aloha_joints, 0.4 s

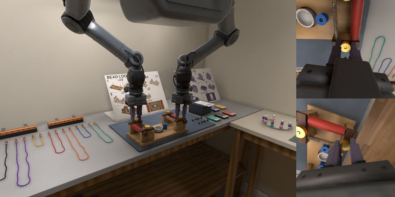R joints 36 59 -97 121 -48 -48 15, 182 -246 103, 0 0 -100, -87 -48 0, 24. L joints 71 -5 -127 89 -54 -18 -4, 281 -36 102, 0 0 -100, 17 99 0, 24. Torso joints 775. Base. Camera -459 417 457, 78 -56 -28, -57 -82 2
[1.240, -0.094, -2.221, 1.562, -0.949, -0.319, -0.077, 0.25, 0.623, 1.032, -1.693, 2.106, -0.839, -0.845, 0.260, 0.25, 0.775, 0.000, 0.000, 0.000]

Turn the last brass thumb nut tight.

[1.240, -0.097, -2.225, 1.561, -0.945, -0.323, -0.954, 0.21, 0.508, 1.039, -1.556, 2.100, -0.871, -0.863, 1.098, 0.21, 0.776, 0.000, 0.000, 0.000]
